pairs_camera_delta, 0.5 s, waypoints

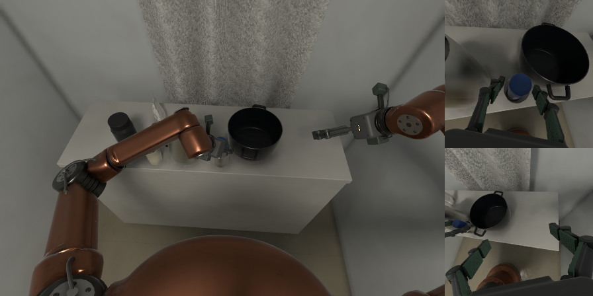R 353 -57 722, -17 3 98, 95 -25 17, 138. L -8 -8 897, 24 1 97, 92 33 -23, 74. Camera 848, 0 -58 -81

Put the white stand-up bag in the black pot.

R: position x=+0 y=+0 z=+0 | L: position x=-14 y=-14 z=-62 rotation rx=+0.0 ry=-0.1 rz=-0.2
